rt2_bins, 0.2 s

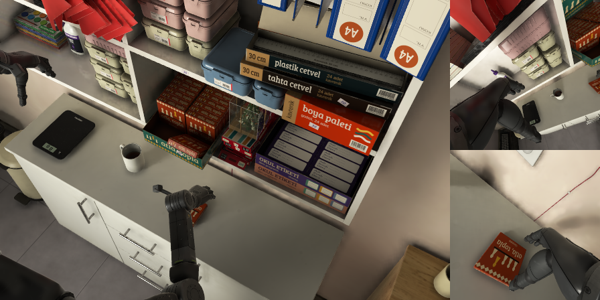R 590 -168 58, -1 0 -100, 100 -10 -1, 95, tips 15 -9 124, 21 99 126, 4 102 125, -12 103 122, -28 101 103. L 475 224 608, 0 0 -100, -100 0 0, 96, tips 15 12 123, 21 -106 124, 4 -106 125, -13 -107 122, -28 -104 102. Camera -74 -583 1470, 54 24 -81, 42 -91 0

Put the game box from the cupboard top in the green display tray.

0 126 128 121 129 127 127 0 128 126 127 128 130 127 128 130 127 128 130 127 128 129 127 128 128 128 128 128 128 0 128 128 128 128 128 128 128 128 128 128 128 128 128 128 128
